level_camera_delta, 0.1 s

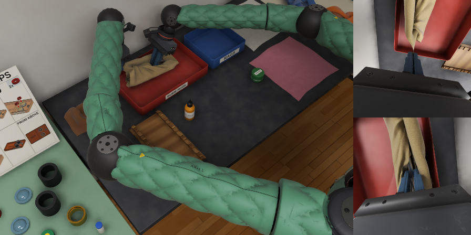R -90 1055 1045, -36 90 -24, -65 -6 75, 11. L -211 970 935, 0 100 0, 63 0 -78, 2. Base. Camera 1091, 0 81 59, 100 0 0

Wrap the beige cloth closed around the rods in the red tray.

R501500501500500500495 L498498499500500500501 B500500500
